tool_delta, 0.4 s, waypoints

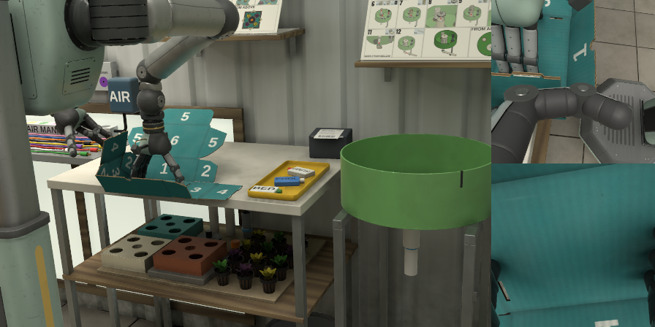R -277 534 1726, 0 100 1, -90 -1 44, 126, tips 0 -75 145, 23 74 146, 0 74 147, -23 74 147. L -435 416 1704, 68 68 -29, -38 -1 -92, 126, tips 0 97 132, 23 22 99, 0 -83 142, -23 -68 150. Base. Camera 1371, -2 28 96, 100 6 0

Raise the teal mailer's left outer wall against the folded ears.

R503499510501501500490t500508503i500496502m500496502r500497501 L532498501501502500500t500500500i500501500m500505504r500500500 B500500500
